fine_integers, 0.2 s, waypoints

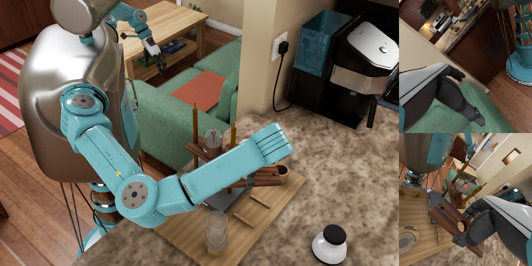R 449 -368 243, 0 -1 -100, 3 100 -1, 50, tips 16 13 124, 21 78 125, 4 79 125. L 200 509 34, 0 0 -100, -64 77 0, 96, tips 15 12 123, 21 -106 124, 4 -106 125. Base. Camera 277 -989 938, 6 75 -66, 100 -9 -1
44921,-36837,24287,-421,-31400,169,5001,1558,1347,12439,2112,7833,12520,389,7864,12515,20021,50939,3387,10730,-29515,-25,9600,1523,1199,12310,2116,-10566,12424,411,-10620,12530,0,0,0

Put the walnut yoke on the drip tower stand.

42888,-34925,27386,-3020,-31256,31,3530,1747,4125,11842,2013,6103,12218,413,6844,12292,20023,50918,3404,10729,-29513,-31,9600,1523,1199,12310,2116,-10566,12424,411,-10620,12530,10,17,-2
